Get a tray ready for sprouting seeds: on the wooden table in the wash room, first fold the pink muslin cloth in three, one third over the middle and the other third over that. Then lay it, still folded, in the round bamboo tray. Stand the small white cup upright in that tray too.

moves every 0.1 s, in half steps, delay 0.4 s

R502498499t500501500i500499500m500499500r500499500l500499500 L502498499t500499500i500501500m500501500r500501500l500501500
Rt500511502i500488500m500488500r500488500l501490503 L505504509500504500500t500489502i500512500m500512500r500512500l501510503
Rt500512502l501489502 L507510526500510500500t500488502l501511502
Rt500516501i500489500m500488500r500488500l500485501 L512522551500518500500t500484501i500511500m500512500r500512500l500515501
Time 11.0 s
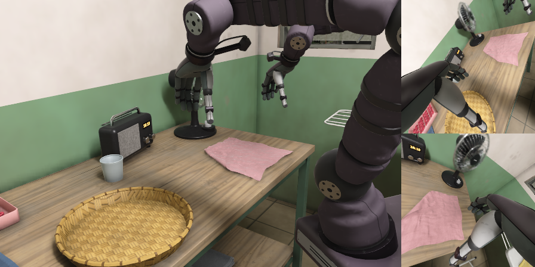C519 R568571543500600500470500595114t515476637i521609641m504609641r487610636l472611618e662503484 L503555452500600500531500405114t515524637i521391641m504391641r487390636l472389618e581504372

Rt500514500i500488500m500488500r500488500l500488500 L515534578500526500500t500486500i500512500m500512500r500512500l500512500
Rt500512500i500488500m500488500r500488500l500489500 L520544599500532500500t500488500i500512500m500512500r500512500l500511500
Rt500512500i500488500m500488500r500488500l500488500 L522550611500538500500t500488500i500512500m500512500r500512500l500512500
Rt500511500i500488500m500488500r500488500l500488500 L523552617501540502500t500489500i500512500m500512500r500512500l500512500
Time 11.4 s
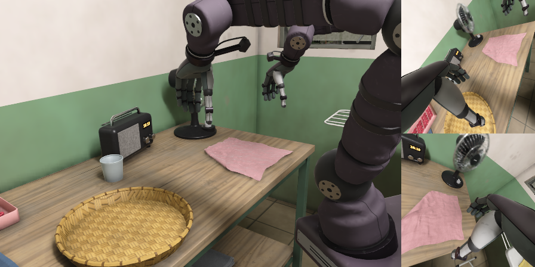C519 R568570543500600500470500595097t515487639i521598641m504598641r487599636l473600621e662503484 L503556454500600500527500404096t515513639i521402641m504402640r487401636l473400621e580504373

Rt500510500i500488500m500488500r500488500l500488500 L521552618503540501500t500490500i500512500m500512500r500512500l500512500
Rt500507500i500488500m500488500r500488500l500489500 L523554617503540501500t500493500i500512500m500512500r500512500l500512500
Rt500505500i500490500m500489500r500490500l500495500 L524552619502540499500t500495500i500512500m500512500r500512500l500512500
Rt500504500i500495500m500495500r500495500l500496500 L524552619500540500500t500496500i500511500m500511500r500510500l500505500
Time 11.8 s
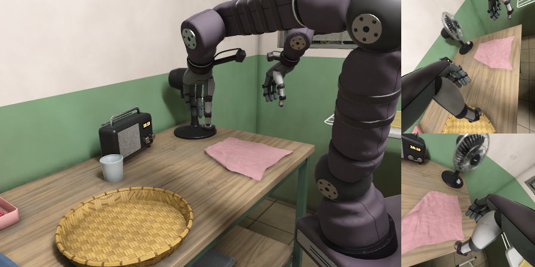C519 R568571543500600500470500595065t515504640i521583641m504583641r488584636l473583621e662503484 L506564471500600499508499400065t515497640i521417641m504417641r488416636l473417621e570502378

Rt500505500i500497500m500497500r500497500 L524552619500540500500t500495500i500506500m500505500r500505500l500504500
Rt500497500i500497500 L523554617501540502500t500494500i500503500m500503500r500503500
Rt500502499i500495499m500497499 L523552617503540501500t500502500i500502500
Rt500502500i500499500m500499500 L523552617503542501500t500498499i500504499m500503499
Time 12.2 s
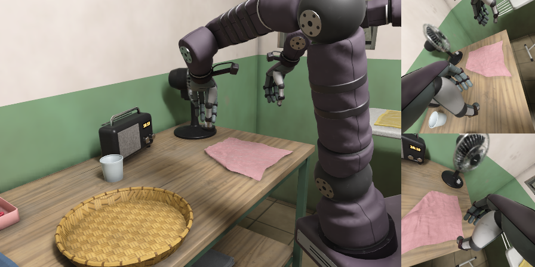C519 R568571543500600500470500595040t515513640i521568641m504568641r488569636l473572621e662503484 L509573492500600499484500401039t515487640i521433641m504433641r487432636l473432621e556499392

Rt500507499i500498499m500499499 L524552619502542499500t500496500i500500499m500501500
Rt500502500i500501500m500501500 L524554619502540499500i500501500m500501500
Ri500502500 L523554617502540499500t500492499i500502499m500501499
L523554617501540502500t500498500i500500501m500500499
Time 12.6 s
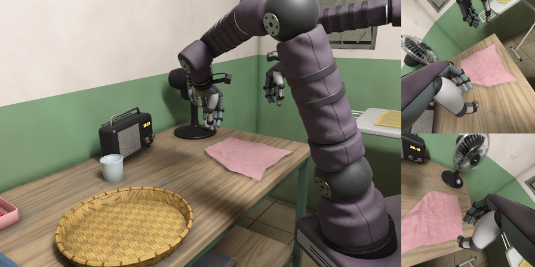C519 R568571543500600500470500595035t515515639i521564640m504566640r488567636l473570621e662503484 L513582512500600499461499408031t515484640i521438641m504437641r488437636l473434621e545499413

L523552617501540502500t500501500i500498500m500499500
L523552617501540502500i500497501
L523554617502540499500
L521558605502536499500
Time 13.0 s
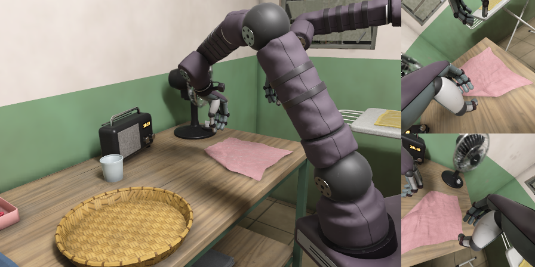C519 R568571543500600500470500595033t515518639i521565640m504566640r488567636l473570621e662503484 L516592533500600499440500420022t515477639i521441640m504439640r488437636l473434621e539505436

L517564584502530499500
L512568560502520499500
L508570536501512502500
L505568518501506502500
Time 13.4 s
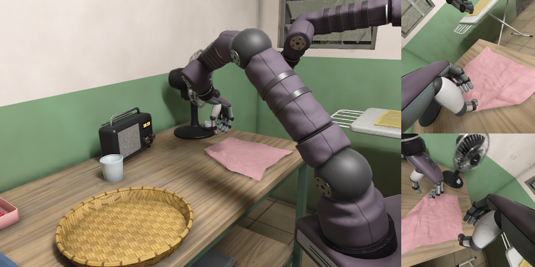C519 R568571543500600500470500595033t515518639i521566640m504566640r488567636l473570621e662503484 L520601554500600499422499437026t515479639i521438641m504438640r488437636l473434621e534518458

L504560507
L502544499
L502524499
hold
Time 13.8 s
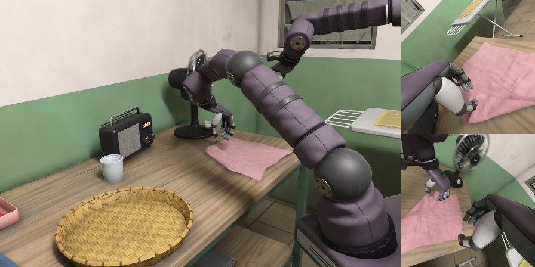C519 R568571543500600500470500595033t515518639i521566640m504566640r488567636l473570621e662503484 L522613564500600499415500447026t515479639i521437641m504438640r488437636l473434621e533532473

hold
hold
hold
hold
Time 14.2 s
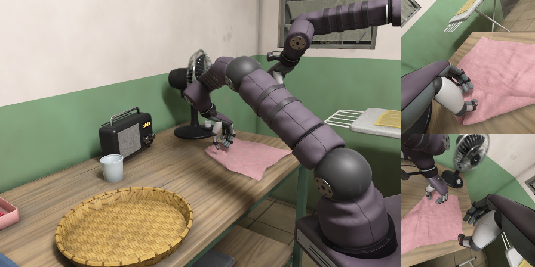C519 R568571543500600500470500595033t515518639i521566640m504566640r488567636l473570621e662503484 L522621564500600500415500448026t515479639i521437641m504438640r488437636l473434621e532536475

R504498498 L503496496
L503494496
hold
R503498496
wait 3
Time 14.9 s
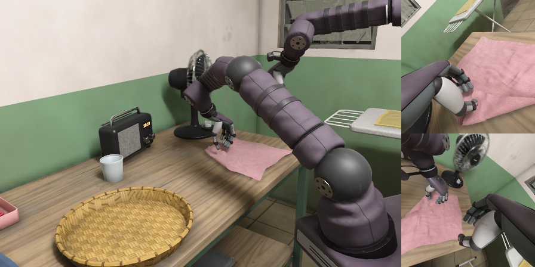C519 R568570543500600500470500595033t515518639i521566640m504566640r488567636l473570621e662503484 L522620564500600500415500448026t515479639i521437641m504438640r488437636l473434621e532536475

L502504499
L500508500
L500512500
L500512500
L502512499
L502512499
L502512499
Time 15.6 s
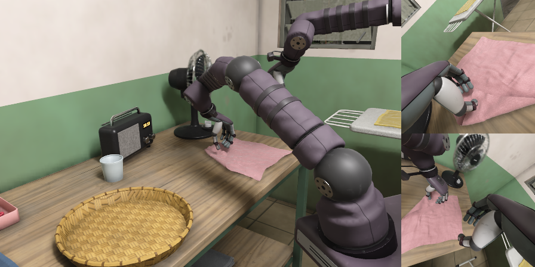C519 R568570542500600500470500595033t515518639i521566640m504566640r488567636l473570621e662503484 L522621564500600500415500448026t515479639i521437641m504438640r488437636l473434621e532536475

L501512497
L501512497
L501512497
L502512499
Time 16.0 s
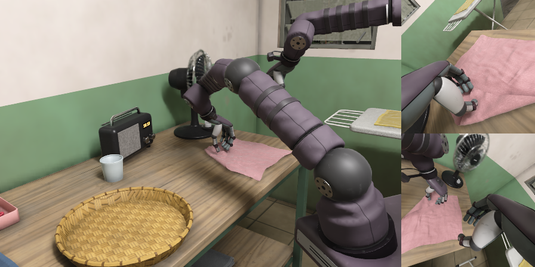C519 R568570542500600500470500595033t515518639i521566640m504566640r488567636l473570621e662503484 L522623564500600500415500448026t515479639i521437641m504438640r488437636l473434621e531537475

L504514498
L504514498
L502498499
hold
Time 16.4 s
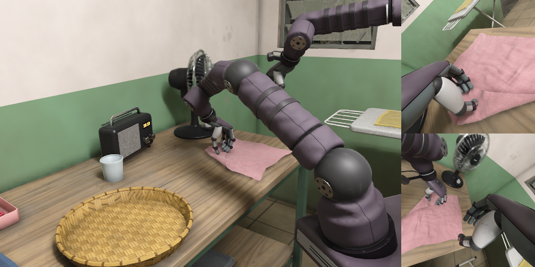C519 R568570542500600500470500595033t515518639i521566640m504566640r488567636l473570621e662503484 L522626564500600500415500448026t515479639i521437641m504438640r488437636l473434621e531538476

Lt500499500
hold
hold
Li500499500
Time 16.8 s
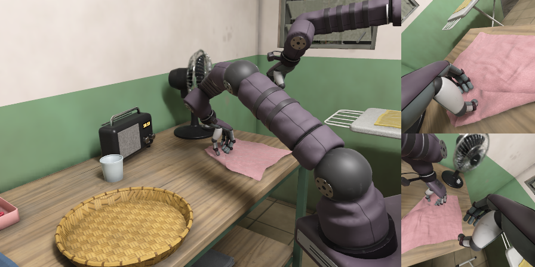C519 R568570542500600500470500595033t515518639i521566640m504566640r488567636l473570621e662503484 L522627564500600500415500448026t515479639i521439640m504438640r488437636l473434621e531538476

Li500500501r500501500l500501500
Lt500496500i500504500m500504500r500505500l500505500
Li500505500r500505500l500505500
Lt500496500i500506499m500504500r500505500l500505500
L501498497t500496500i500505500m500504500r500505500l500505500
Li500505500m500504500r500505500l500505500
Lt500497500i500504500m500504500r500505500l500505500
Lt500496500i500505500m500504500r500505500l500505500
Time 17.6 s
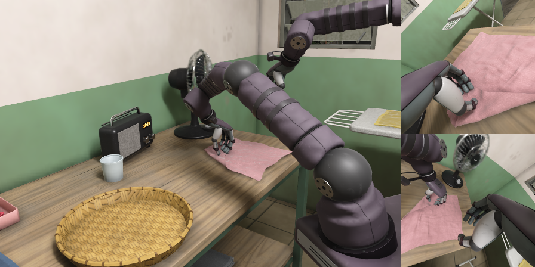C519 R568570542500600500470500595033t515518639i521566640m504566640r488567636l473570621e662503484 L522627565500600500415500448020t515476639i521441641m504441640r487441636l473438621e531539476

Li500505500m500504500r500505500l500505500
Lt500496500i500505500m500505500r500505500l500505500
Lt500496500i500505500m500505500r500505500l500505500
Lt500496500i500505500m500505500r500506500l500505500
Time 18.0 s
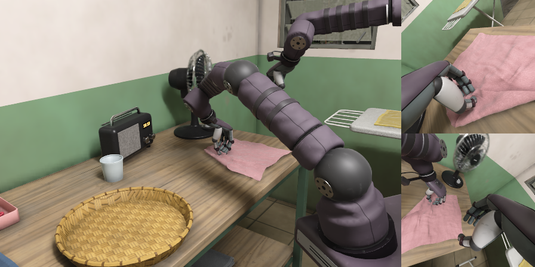C519 R568570542500600500470500595033t515518639i521566640m504566640r488567636l473570621e662503484 L522627564500600500415500448011t515472639i521447641m504446640r487447636l473445621e531538476

Lt500495500i500506500m500505500l500504500
Lt500494500m500505500
Lt500496499i499504498m500501499
Lt500490497i499507497m500503498
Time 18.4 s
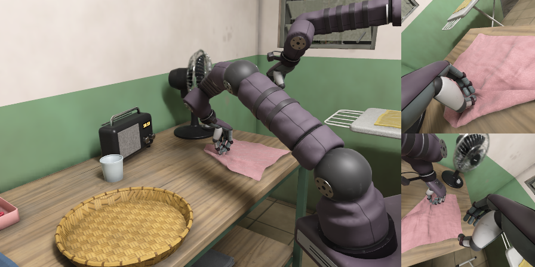C519 R568570542500600500470500595033t515518639i521566640m504566640r488567636l473570621e662503484 L522627564500600500415500448001t515468640i521452641m504451640r487453636l473451621e531538476

Lt500485496i498509496m500504498
Lt501484495i498510496m500505498
hold
hold
hold
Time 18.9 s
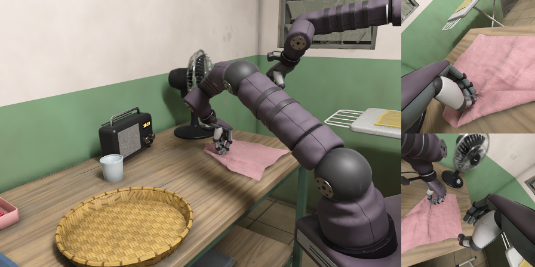C519 R568570542500600500470500595033t515518639i521566640m504566640r488567636l473570621e662503484 L522627564500600500415500448000t515468641i521454642m504455641r487458636l473455621e531538476

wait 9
L492490493
L480478488
L461462483502500499500
L449450478
L437456473503500494500
L434470470506500490500
L435494469509500484500
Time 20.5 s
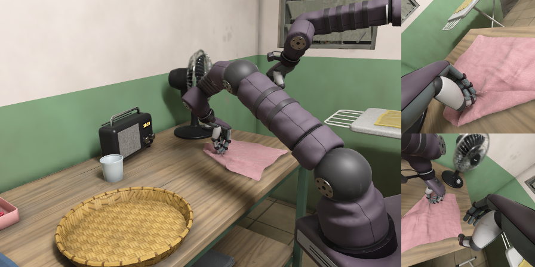C519 R568571542500600500470500595033t515518639i521566640m504566640r488567636l473570621e662503484 L520625563500600500415500448000t515468640i521454642m504455641r487458636l473455621e531538475

L443512472513500482500
L450524475512500480500
L456530478512500480500
L463528482511500483500
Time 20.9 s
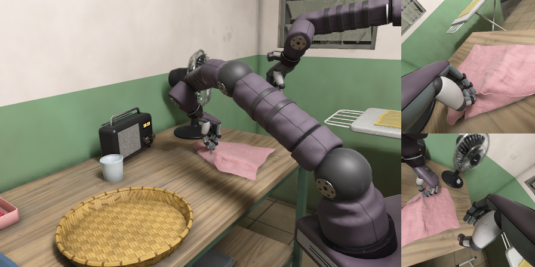C519 R568570542500600500470500595033t515518639i521566640m504566640r488567636l473570621e662503484 L509618559504600502415504448000t515468640i521454642m504455641r487458636l473455621e526538472

L471526484510500485500
L483514489506500490500t501485496
hold
hold
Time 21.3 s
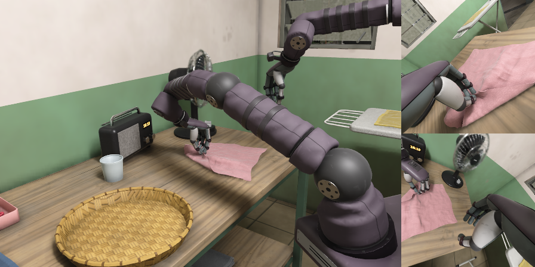C519 R568570542500600500470500595033t515518639i521566640m504566640r488567636l473570621e662503484 L501623556515598509416518449000t515468640i521454643m504455641r487458636l473455621e519545469

hold
R495508507500498500500 Li499510495
R484522520500494500500 Lt500493497i500503497m500498499r499494500l499494500
R468542538500488500500 Lt500505499i500490498m500487500r500488500l499484501
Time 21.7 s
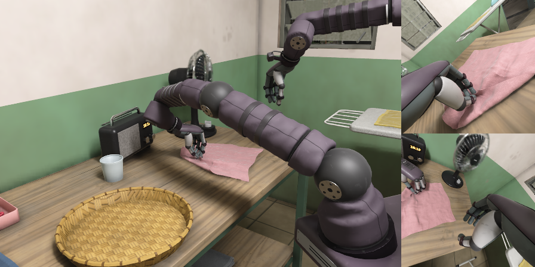C519 R568570542500600500470500595033t515518639i521566640m504566640r488567636l473570621e662503484 L498625554521597512417525449000t515467641i521454643m504455641r487458636l473455621e515551468

R455558552500484500500 Lt500514499i499482499m500480500r500477501l500479500
R448570563501480502500 Lt500517500i499482499m501483500r500483500l501486499
R442576568501480502500 Lt500511500r501490499l501493499
R441580571501478502500 L504490498m500497500r500496499l500495500
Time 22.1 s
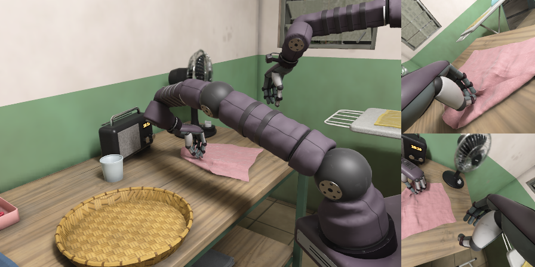C519 R566573544500600500468500595033t515518639i521566640m504566640r488567636l473570621e661504485 L498625554521597512417524449000t515467640i522453642m504453641r487454636l472451621e514551468

R439580572501478502500 L504482498
R439582572501478502500 L504478498497498504500
R440582569501480502500 L504482500495498507500
R444588565501480502500e444590556 L507486501490496515500
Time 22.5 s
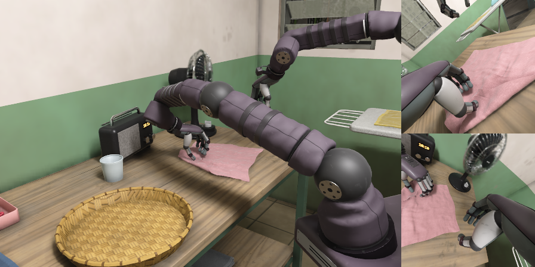C519 R557585555501600500457501590034t515518639i521566640m504566640r488567636l473570621e653511494 L498625554521597512417524449033t515482639i521434640m504434640r488435636l473433621e515551468

R451592556501482502500 L508490502486494521500
R462596543501486502500 L511490503484494525500
R473592531501490502500 L511492503483494527500
R485580518 L511492503481494528500
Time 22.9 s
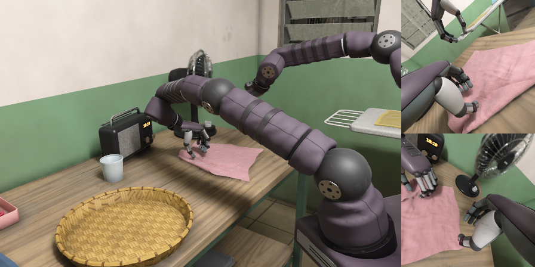C519 R546599567501600499446501584034t515518639i521566640m504566640r488567636l473570621e643524506 L498623554518598511417521448034t515483639i521434640m504434641r487433636l472430621e515548468

R493560508 L510494501481492528500
R499536503 L508494502481492528500
L508494502482492526500
R504504498 L509496504485494522500
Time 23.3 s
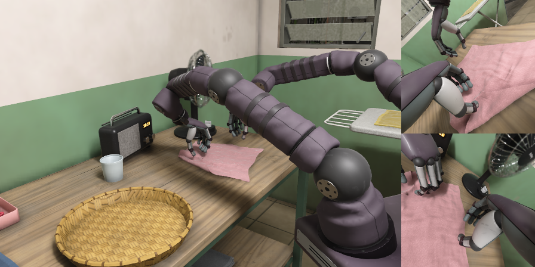C519 R539615575501600499439501579034t515518639i521566640m504566640r488567636l473570621e636538513 L498622555504600502417504444034t515483639i521434640m504434641r487433636l472430621e520542469

L508496502489496517500
hold
hold
hold
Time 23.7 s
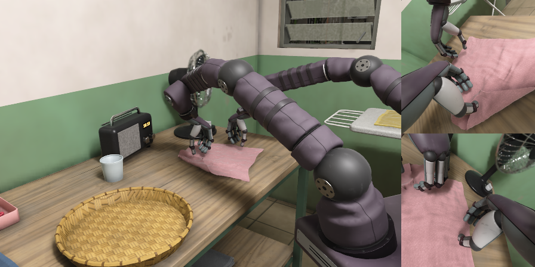C519 R538622576501600500439501579034t515518639i521566640m504566640r488567636l473570621e634543515 L499621555489599491421485441034t515483639i521434640m504434641r487433636l472430621e527537472

hold
hold
hold
L504498498
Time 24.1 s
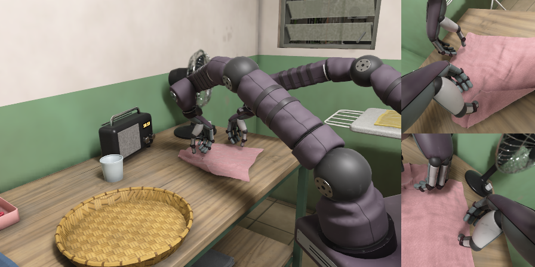C519 R539622576500600500439500579034t515518639i521566640m504566640r488567636l473570621e634543515 L499621555483598487423478440034t515483639i521434640m504434641r487433636l472430621e530536474

L505498497
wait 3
R497504490 L501502497
R491510484 L502506495
R488518477 L501512493
R488520477 L501516493
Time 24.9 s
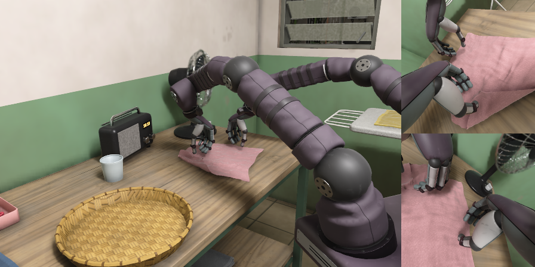C519 R539622576500600500439500579034t515518639i521566640m504566640r488567636l473570621e634543515 L499621555483598487423479440034t515483639i521434640m504434641r487433636l472430621e531535474

R491522484 L502518495
R497522490 L503520496
R501516497 L503514496
hold
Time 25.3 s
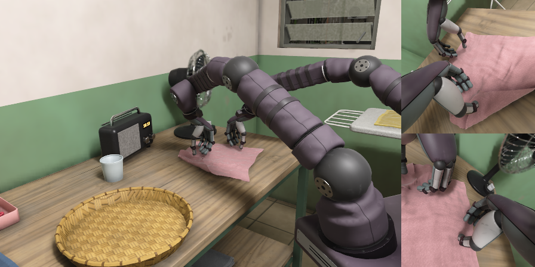C519 R537624573500600500439500579034t515518639i521566640m504566640r488567636l473570621e633543515 L499623554483598487423479440034t515483639i521434640m504434641r487433636l472430621e530536473

hold
Rt500500501 L502498499
Ri500501501
hold
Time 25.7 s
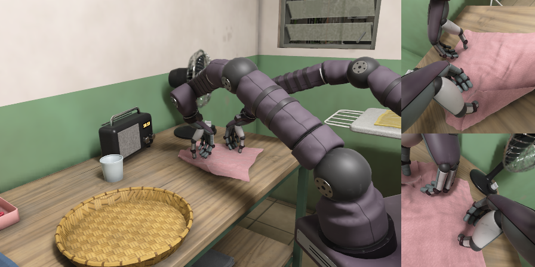C519 R536627572500600500439500579034t515518639i521566640m504566640r488567636l473570621e632544514 L499626554483598487423479440034t515483639i521434640m504434641r487433636l472430621e530536474

hold
Li500500501
hold
L500498500i501500501
hold
Rt500499500
hold
Li500499500
hold
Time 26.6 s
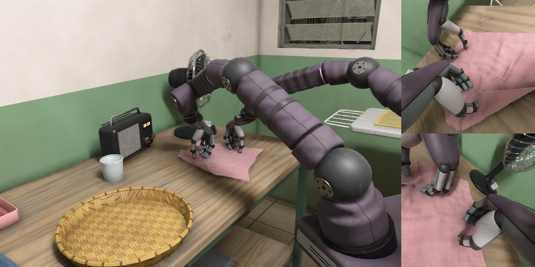C519 R536627572500600500439500579034t515518640i521566641m504566640r488567636l473570621e632544514 L499626554483598487423479440034t515483639i521434641m504434641r487433636l472430621e530536474

R504504498i501502500 L496498493
R504506498 L485498485i499499500
L472498474
L460498465
L453500460i500501499
Ri499501501 L446500456i500503499
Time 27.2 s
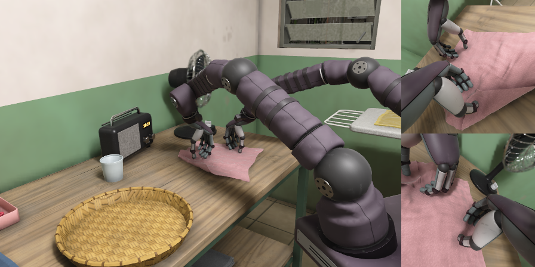C519 R536627572500600500439500579034t515517640i521566640m504566640r488567636l473570621e632544514 L498626553483598487423479440034t515483639i522433641m504434641r487433636l472430621e529537474

Rt498499500 L441502455i500506499
L445498457i500504500
L446498456
Rt498499500 L448498455
